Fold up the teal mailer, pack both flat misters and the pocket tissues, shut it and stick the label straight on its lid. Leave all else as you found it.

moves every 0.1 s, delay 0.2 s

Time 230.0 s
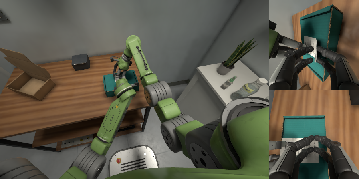C556 R470643377454588490474497596000t519494646i518507646m482504645r482491645e526601312 L480642357481567572517574435008t519515645i518491643m482490643r482514645e459628248 E488556

L502496493r500497498
L502496494r500496498
Lt500500501i500498501m500498501r500499499
Lt500502501i500496502m500496502r500503501
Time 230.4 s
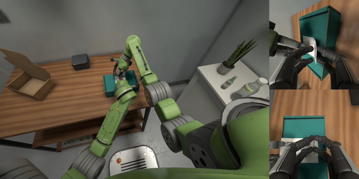C556 R470643377454588490474498596000t519494646i518507646m482503645r482490645e526601312 L480642355481567572517574435007t519513645i518491643m482490643r482514645e458628246 E488556

Lt500503502i500495503m500495503r500504502
Lt500503501i500495502m500495502r500504502
R501506499 L497496493t500507500i500491501m500492501r500508501
R501501499 L493487479t500512501i500487501m500487501r500512501
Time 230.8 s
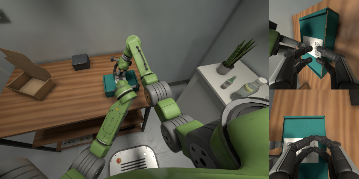C556 R470643377454588490474497596000t519494646i518507646m482504645r482491645e526601313 L480642354481567572517574435011t519514646i518487645m482487645r482514645e458628247 E488556

R505496498500500496500 L486481471t500516500i500483500m500483500r500516500
R512490496502501490500m500498499 L477479473t500517500i500483500m500483500r500517500
R513489492504502485500 L468482481i500488500m500488500
R508493486505501482500 L462484489499500500500
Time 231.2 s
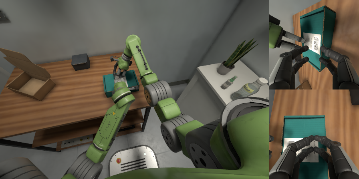C556 R471643376456589489474498596000t519494646i518507646m482505646r482492646e526600312 L478637347481567572517574435036t519527647i518474647m482474647r482526647e455628240 E488556

R503499483505500481500 L459486497498499500500
R501502482505500481500 L457488504497499499500
R501505484504500483500 L457489508497500499500i500499500
R501507487503500486500 L456488508497500500500
